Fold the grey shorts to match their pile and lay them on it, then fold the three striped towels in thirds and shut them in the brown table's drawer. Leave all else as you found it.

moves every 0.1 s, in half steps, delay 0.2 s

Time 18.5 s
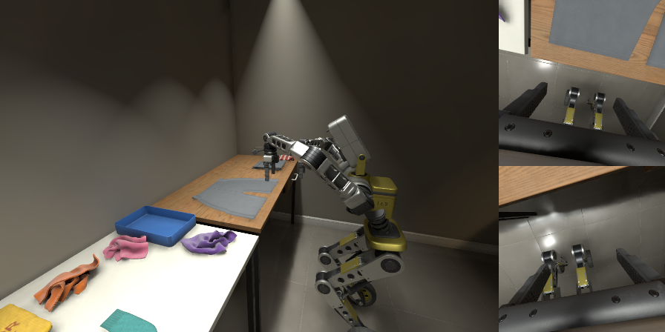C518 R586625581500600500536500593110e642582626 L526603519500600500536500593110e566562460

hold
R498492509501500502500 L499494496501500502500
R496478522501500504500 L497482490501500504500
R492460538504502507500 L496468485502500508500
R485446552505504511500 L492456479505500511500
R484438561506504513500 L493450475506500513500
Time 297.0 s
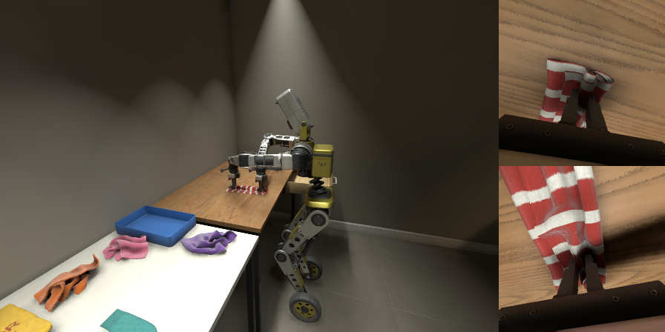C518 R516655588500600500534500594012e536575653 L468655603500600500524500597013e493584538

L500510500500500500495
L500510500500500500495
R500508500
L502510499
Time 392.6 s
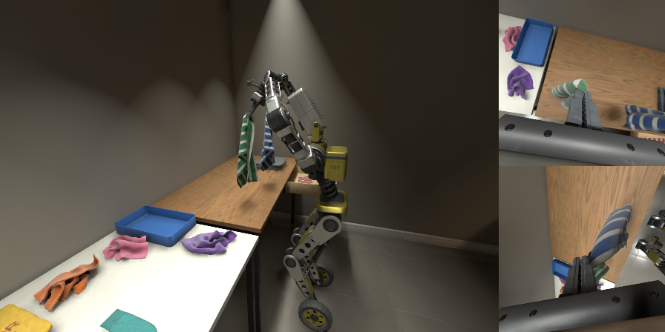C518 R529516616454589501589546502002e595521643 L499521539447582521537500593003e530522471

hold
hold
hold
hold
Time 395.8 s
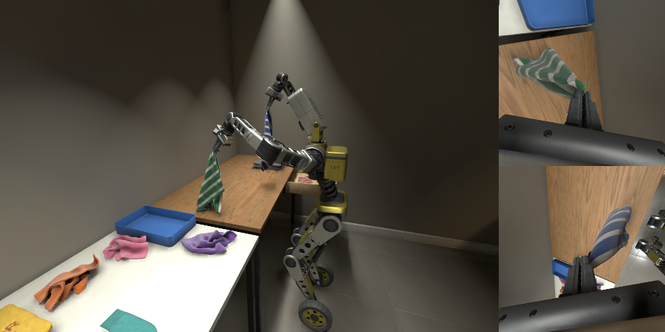C518 R529516616454589501589546502002e595521642 L450567525444577531447438558003e518550454

L523588487517488487500
L526586489517488487500
L528586488517488487500
L530584488515488487500
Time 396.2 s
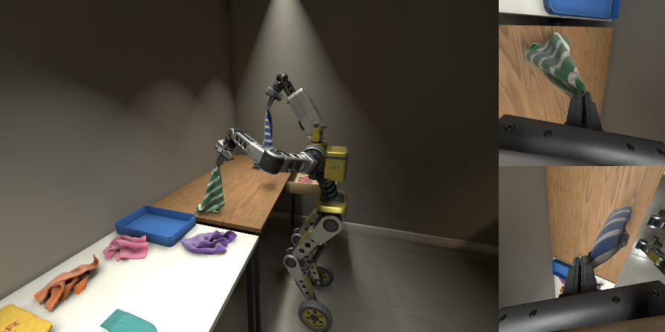C518 R529516616454589501589546502002e595521642 L455586523449578536436437545003e521560446

L532582489510490491500
L536578488505494495500e528522474
L540576487503496495500
L544574486503496495500
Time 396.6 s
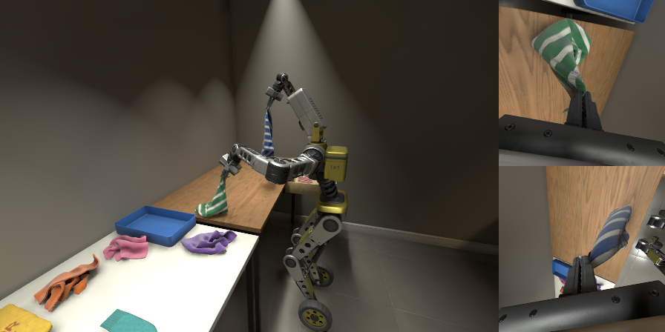C518 R529516616454589501589546502002e595521642 L461604520452578539428439533003e526569439

L547576483503496495500
L549574482503496497500
L552570484501496498500
L552568484501496498500
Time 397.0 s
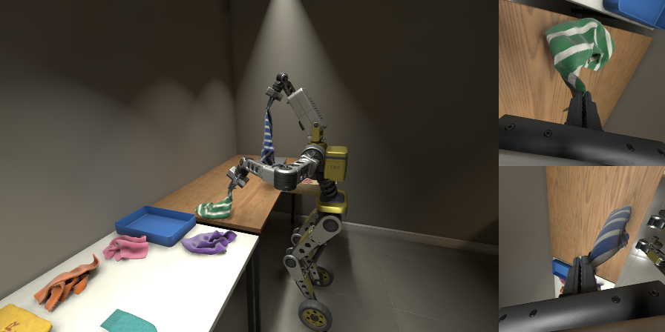C518 R529516616454589501589546502002e595521643 L471621516453579539425441529003e533574434

L553568481
L555566481
L559562480
L559560480
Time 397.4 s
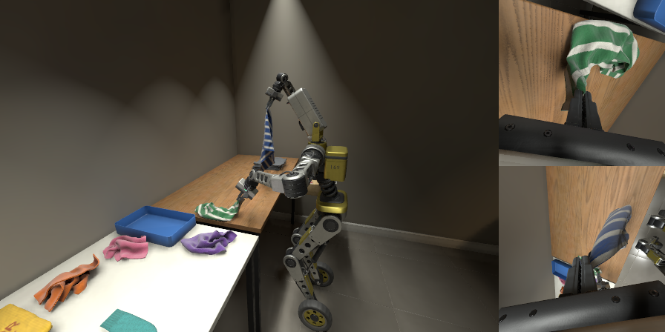C518 R529516616454589501589546502002e595521643 L484638512453579539424441527003e543579428

L549548482
L534532488
L517516495
L506506498
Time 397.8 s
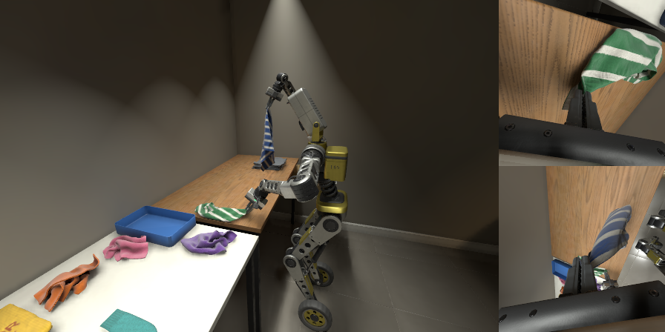C518 R529516616454589501589546502002e595521643 L495648508453579539424441527003e550581425

hold
hold
hold
L500500500500500500521
hold
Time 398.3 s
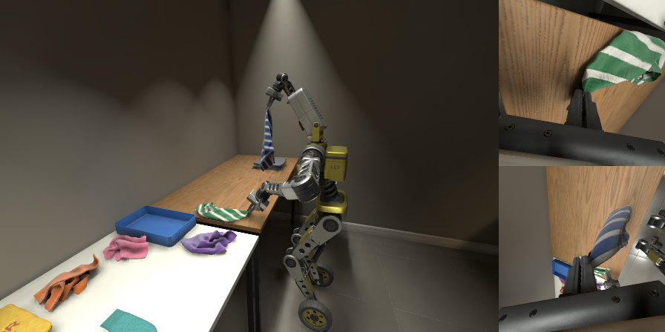C518 R529516616454589501589546502002e595521643 L495649508453579539424441527003e550581425

hold
hold
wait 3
L505484495499500496516
L512468492499502490500
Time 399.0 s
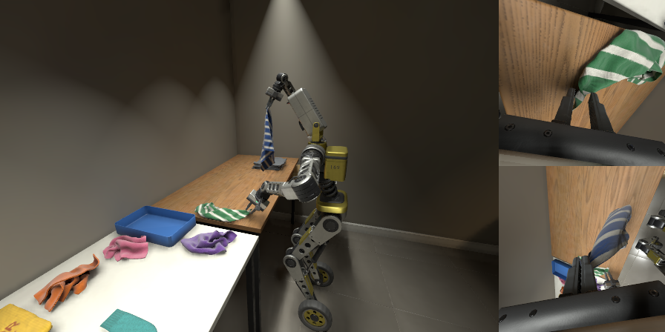C518 R529516616454589501589546502002e595521643 L495649508453579539424441527024e550581425

L515456496505506482500
L514450505510510476500
L511450509513510473500
L512452513515512473500
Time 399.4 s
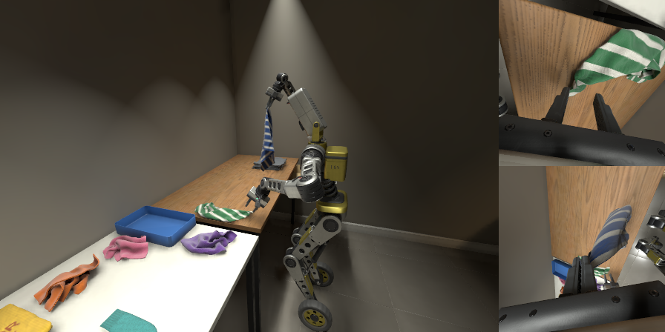C518 R529516616454589501589546502002e595521643 L497643507460582541420447528040e555580424

L515454517517512472500
L516458519518512474500
L516462520520510476500
L515464523523508479500
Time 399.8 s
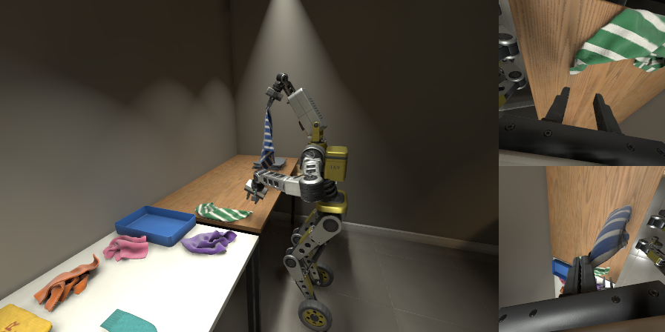C518 R529516616454589501589546502002e595521643 L501631510483583554413462531040e554580424

L516462527524508481500
L519462532526508480500
L521464538526506480500
L520464542526506480500
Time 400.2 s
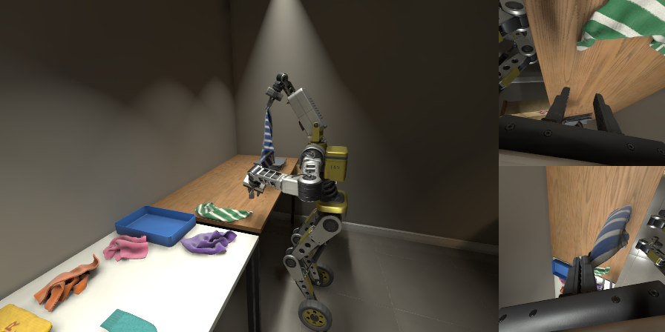C518 R529516616454589501589546502002e595521643 L504624514498575566410470531040e553580424

L522466548526506480500
L524468549526506480500
L526470551526506480500
L525472553526506480500
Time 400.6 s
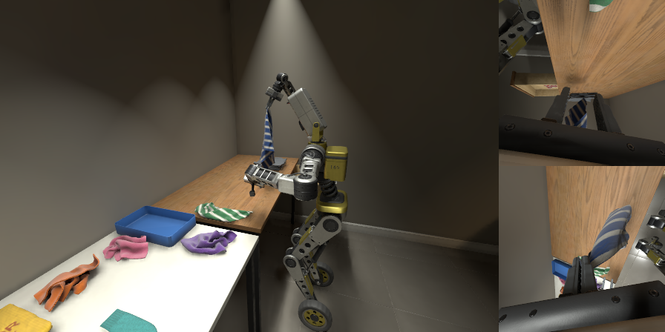C518 R529516616454589501589546502002e595521643 L508616523512560579407478530040e549579425

L526474557526508482500
L528476557526508482500
L528480557524506481500
L529482558524504481500
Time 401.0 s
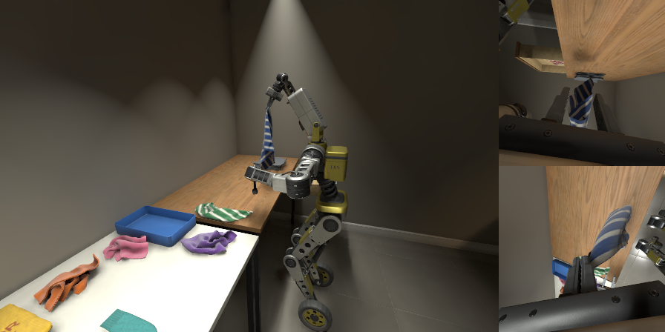C518 R529516616454589501589546502002e595521643 L515609537525539589406486532040e540578429

L530484562524504483500e451496526
L531488566523502485500e446498531
L532488572522500488500e443504541
L534488578522500488500
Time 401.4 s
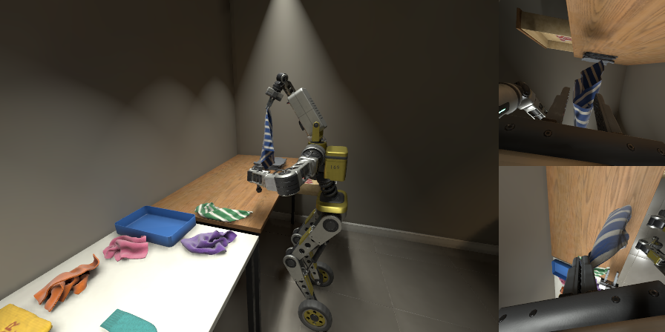C518 R529516616454589501589546502002e595520643 L521605548532521592406493534040e533578433

L537490581521502486500
L537490581521500486500
L531492568518500489500
L522494550514500492500
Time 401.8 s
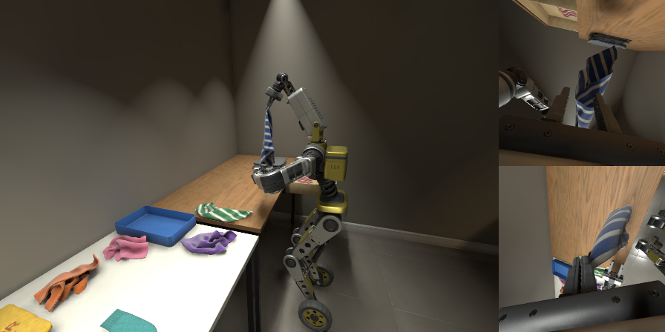C518 R529516616454589501589546502002e595521643 L529603565534503594406497534040e520582445

L509496526
hold
hold
hold
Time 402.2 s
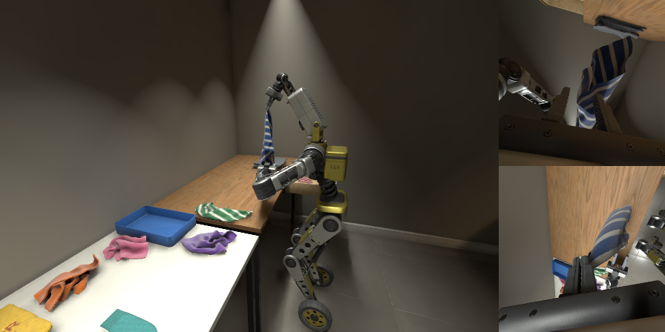C518 R529516616454589501589546502002e595521643 L534602576534492594406500534040e514593454

L505500509502500499500
L508498523504500499500
L512498536505500496500
L514498544507500496500e485538544
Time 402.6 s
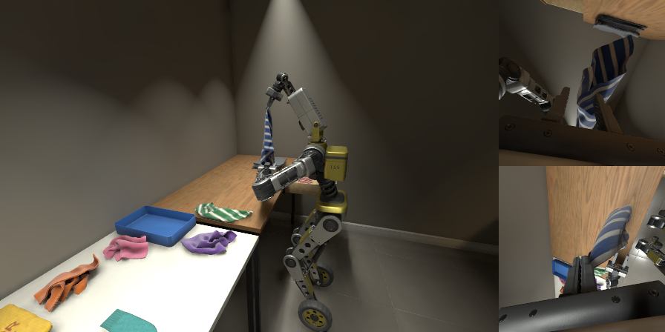C518 R529516616454589501589546502002e595521643 L534602578534491594406500534040e513593455

L517498547510500497500e489546549
L518496549510500497500e493550550
L517498547510500497500e497550551
L517498545508500498500
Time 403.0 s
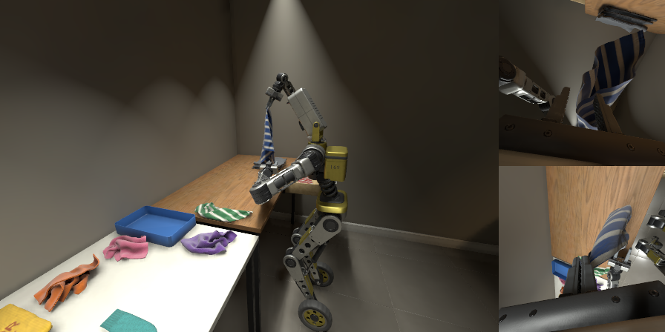C518 R529516616454589501589546502002e595521643 L538601589534483593406500534040e510605467

L513498538506498498500
L507498527506498498500
L504500513
hold
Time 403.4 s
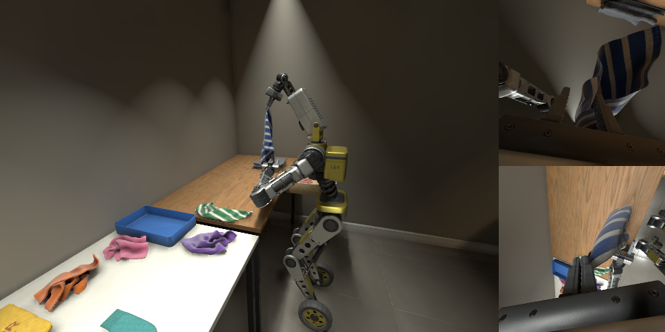C518 R529516616454589501589546502002e595521642 L541601597533479592406500534040e511612474

hold
L502500499500500500460
hold
hold
hold
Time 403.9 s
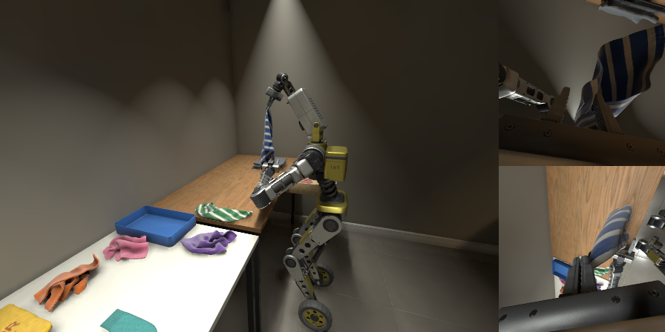C518 R529516616454589501589546502002e595521642 L542601598533477592406500533029e511614476

hold
hold
hold
hold
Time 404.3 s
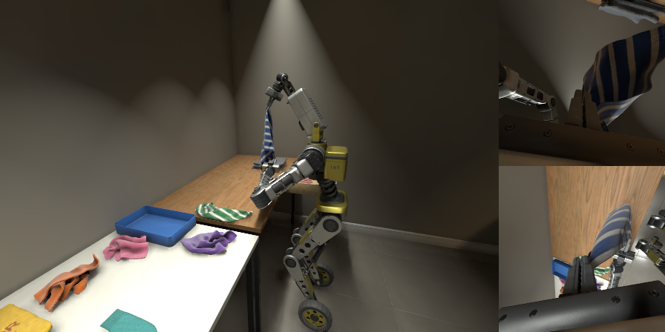C518 R529516616454589501589546502002e595521642 L542601598533477592406500534002e511614476

hold
hold
hold
hold
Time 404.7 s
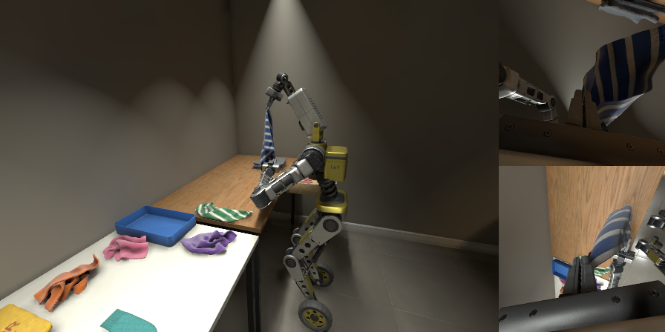C518 R529516616454589501589546502002e595521642 L542601598533477592406500534002e511614476

R496502507498500501500 L489498491495498504500
R492506517497502503500 L478496481489496507500
R488510524495504504500 L467496472485494513500
R487514528495506504500 L459492464481492516500
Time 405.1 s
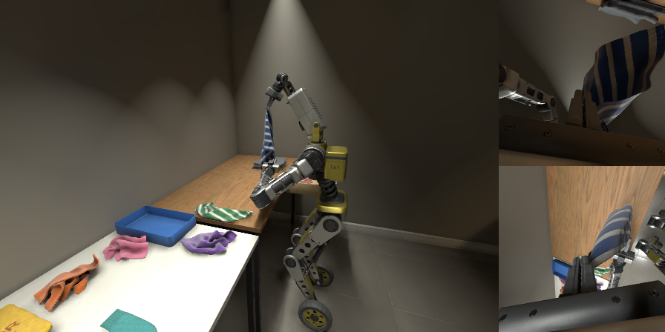C518 R529516617453588500588547502002e595522644 L540600596532480593405499533002e510610473

R484516531493506506500 L454490461478492518500
R484518531493506506500 L454490463478492518500
R486518531493506506500 L455490465478492518500
R485520529493506504500 L455488465478492518500
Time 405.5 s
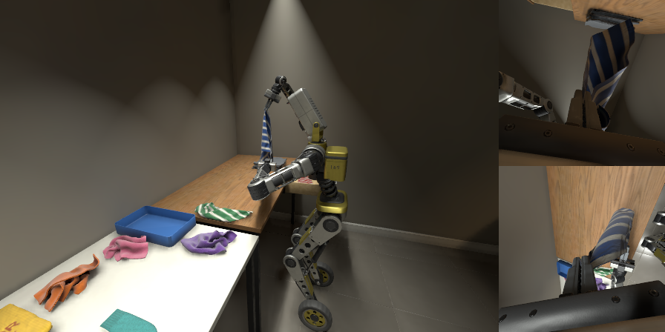C518 R526520623450587498586550496002e596526649 L531599589528498596404491528002e507590463

R485520527493506504500 L456484467478490518500
R485522527493506506500 L454482469478490518500
R484524525493506506500 L454480469478492518500
R484526525493506506500 L452478468478492518500
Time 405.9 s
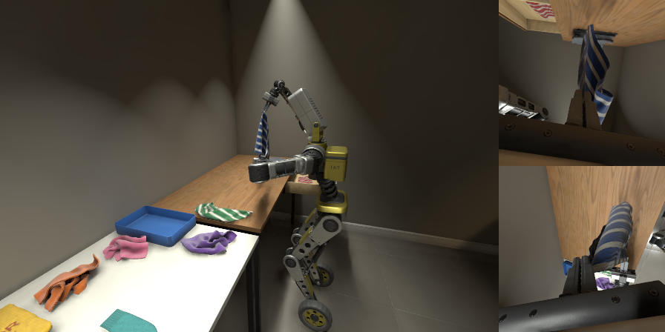C518 R523523629447585496585552490002e597529652 L522596582522514597404484524002e509573458

R484528525493506506500 L452476470478490518500
R486530523493504504500 L455476471479490520500e546398508
R485530521493504504500 L455474473479492520500e547406512
R483530521493506506500 L453474473478492518500e541434507
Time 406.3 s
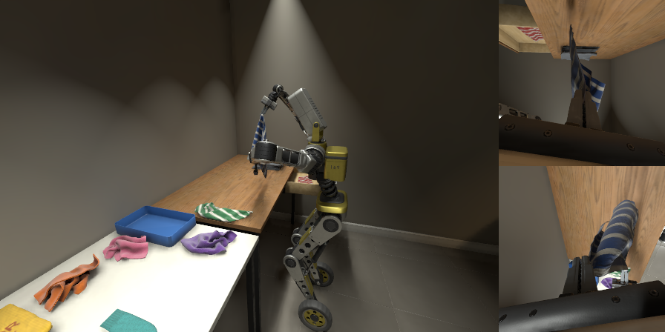C518 R519530635443582494581556482002e599536658 L511591574511534593406473520002e519545457

R483534519493506506500 L456474475478490518500e533460499
R484534517493506506500 L454472475478490518500e528472496
R484534517493506504500 L454470477478490518500e523474502
R484536517493506504500 L454470477478490518500e522474506
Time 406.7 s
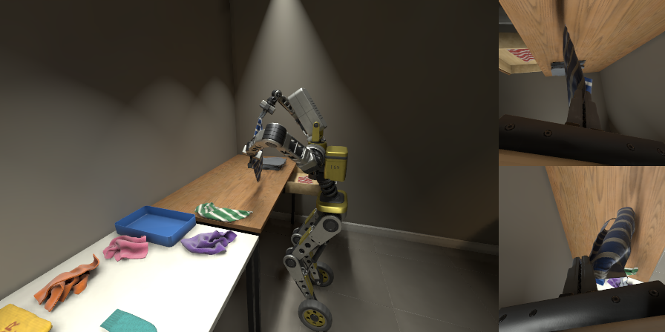C518 R516536639440580492579557477002e601540661 L502586569500548588409464520002e525536457

R483538515493506506500 L455470479480490518500e522470511
R482538511493506506500 L456470483480490518500e519468517
R481538507493506504500 L456466485478490518500e518468522
R481540505493506504500 L456466485478492518500e518468526
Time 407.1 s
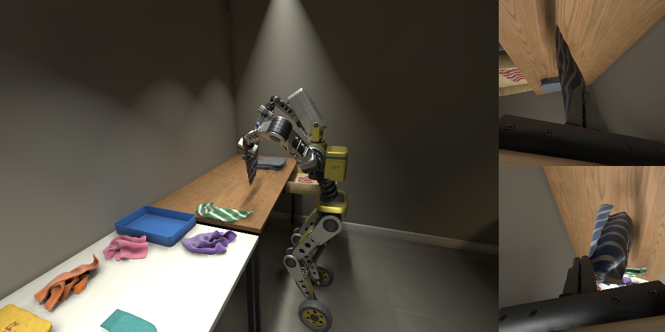C518 R512544643436577491575559471002e603545665 L492580564487560579413455520002e530530458

R481540505493506506500 L457466487478492518500e516472527
R481542505493506506500 L459466488478490518500e510476528
R481542505493506506500 L460464490478490518500e508478529
R482542503493506504500 L460464490480492518500e504482528
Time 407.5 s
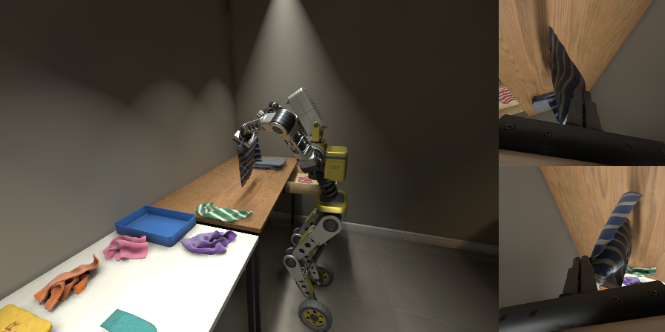C518 R508553644433574490572560464002e604550667 L482572561473569567419446522002e534523463

R486534502495504504500 L467470494483494515500e501488525
R490524501497504503500 L476480496488494510500e501492518
R494514500 L487488499
R498504501 L496496499499500502500
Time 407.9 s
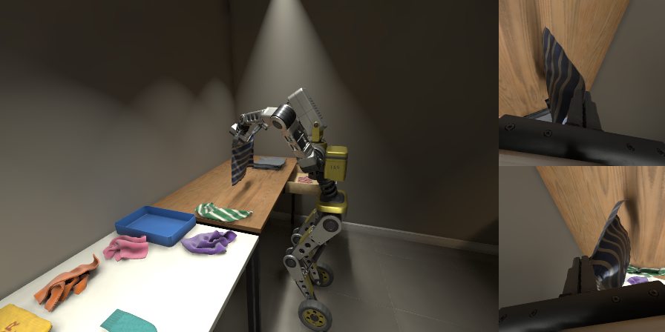C518 R504562645430571490568561459002e605554669 L474565559460574554425440526002e535519469

hold
hold
hold
hold
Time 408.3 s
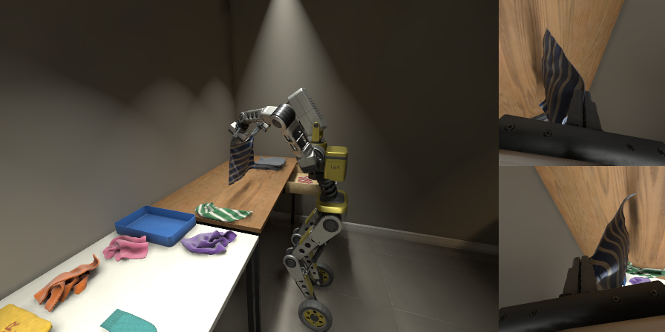C518 R503564645430571490567561458002e605555669 L472563559457574551426439527002e535519470

hold
hold
hold
hold
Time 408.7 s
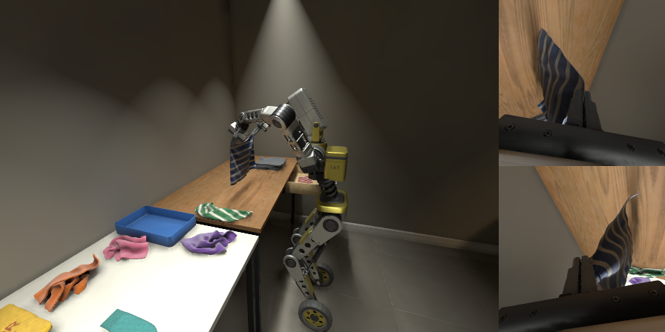C518 R503564645430571490567561458002e605555669 L472563559457574552426439527002e535519470

hold
hold
hold
hold
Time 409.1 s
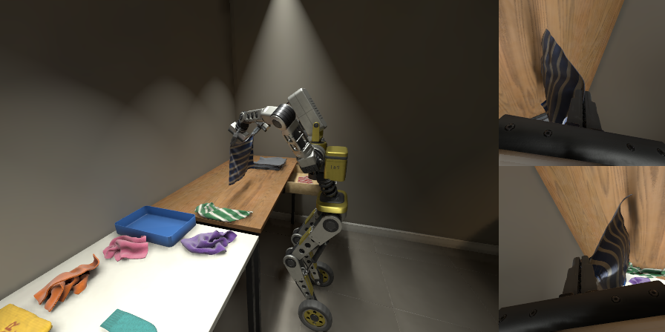C518 R503563645430571490567561458002e605555669 L472563559457574552426439527002e535519470

hold
hold
hold
hold
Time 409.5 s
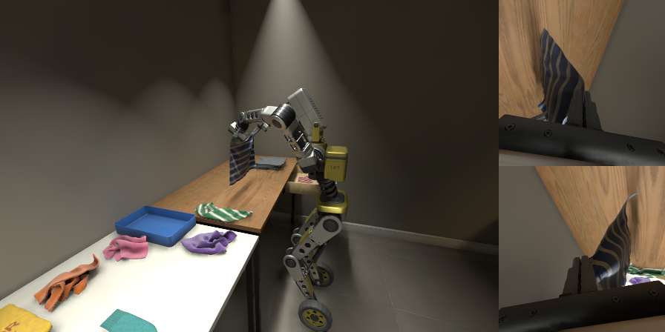C518 R503563645430571490567561458002e605555669 L472563559457574552426439527002e535519470

hold
hold
hold
hold
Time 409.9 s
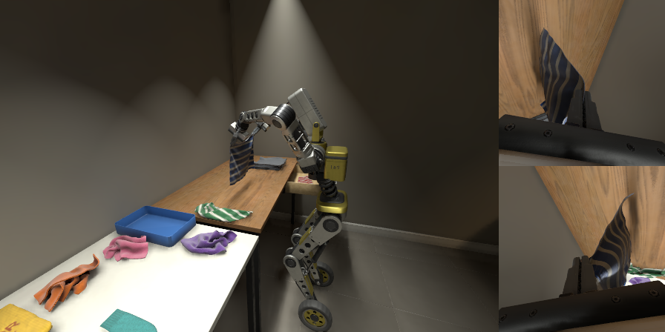C518 R503563645430571490567561458002e605555669 L472563559457574552426439527002e535519470

hold
hold
hold
hold
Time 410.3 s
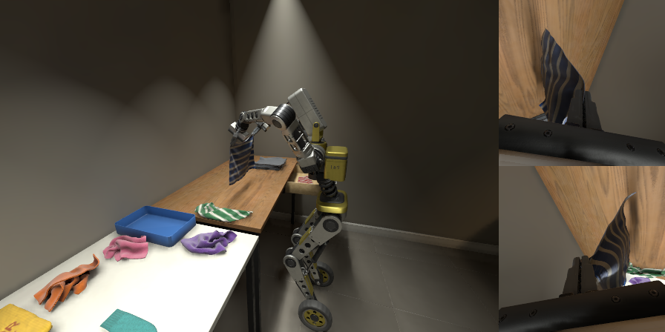C518 R503563645430571490567561458002e605555669 L472563559457574552426439527002e535519470

hold
hold
hold
hold
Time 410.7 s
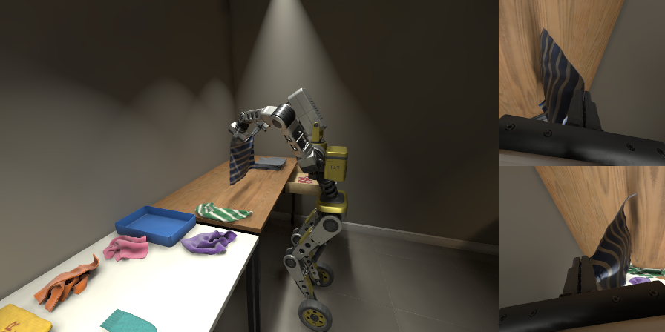C518 R503563645430571490567561458002e605555669 L472563559457574552426439527002e535519470

hold
hold
hold
hold
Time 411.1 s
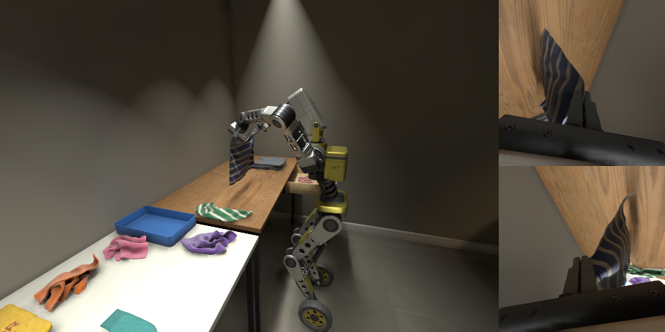C518 R503563645430571490567561458002e605555669 L472563559457574552426439527002e535519470

hold
R487500506501498504500 L487502504501500504500e488506501
R472502512504496507500 L472506510502500508500e473516501
R453508519507496509500 L454512515505500509500e462526504
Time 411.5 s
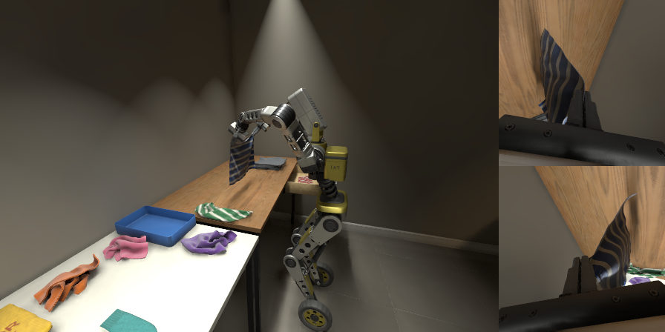C518 R503563645430571490567561458002e605555669 L472563559457574552426439527002e535519470

R444512522509496510500 L445516517506500513500e457532508
R440512523511494511500 L438518517506500515500e455536508
R442512522512494513500 L441520518506500515500e455538508
R444514522510494514500 L443522518504500515500e457540510
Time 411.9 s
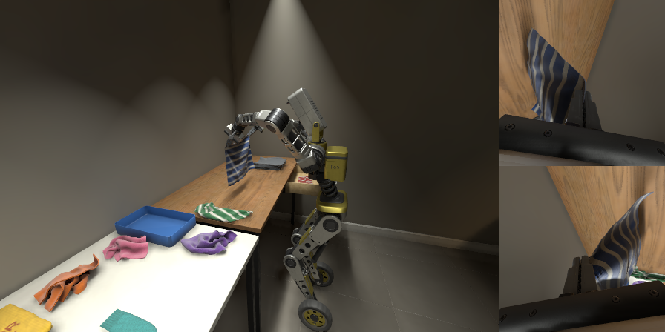C518 R494565649426567491565566463002e600556668 L463566562452570553430433525002e527524471

R444516522510494514500 L443522518504500515500e460540511
R446518521510494514500 L445524517506500515500e461542511
R446518521512496513500 L447524517506500515500e464544512
R447518519510496512500 L447526517506500515500
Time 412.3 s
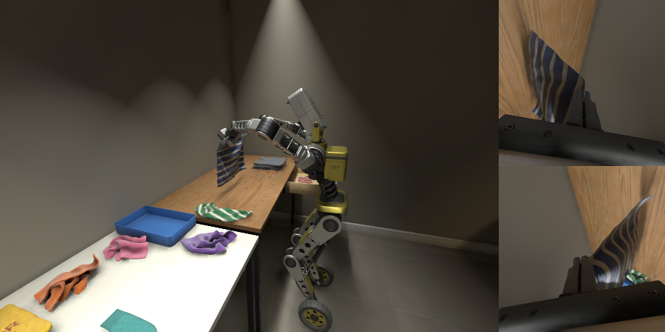C518 R480569654420559492559576473002e592558667 L449571567444561556439424522002e516535474

R447520519510496512500 L445528517506500513500e473532522
R445522519508498512500 L443530520504500513500e470538525
R441526520506500513500 L441532520504500513500
R445528519503500512500 L447536517505500511500
